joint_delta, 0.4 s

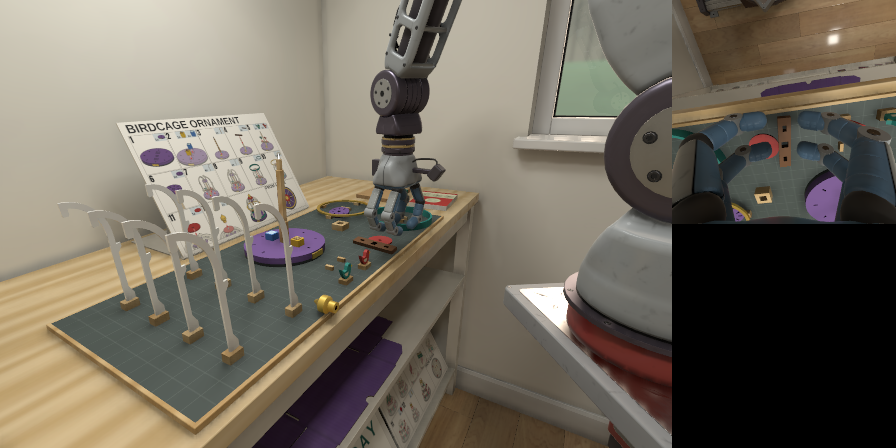R joints 60 24 130 -1 26 -106, 494 -355 857, -1 0 -100, 69 73 0, 30, tips 19 -24 131, 18 21 130, -18 21 130, -18 -22 130. Torso joints 378. Base. Camera 641 311 1105, -4 -94 -33, -100 5 -2

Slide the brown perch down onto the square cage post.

R502529506508459496499t500502500i500501500m500502500r500499500 B500500500
